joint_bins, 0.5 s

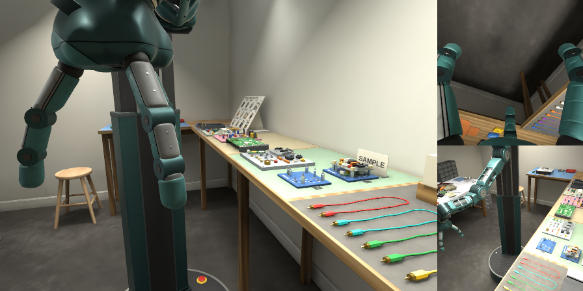R joints 21 53 45 -40 -99 -93, 571 -267 209, 0 0 -100, 42 91 1, 148, tips 0 -84 153, 73 42 153, -73 42 153. Torso joints 811. Base. Camera 815 -333 277, -80 57 -20, 58 81 -2

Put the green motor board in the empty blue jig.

128 129 127 128 128 129 255 128 128 128 128 128 128 128 128 128 128 128 128 175
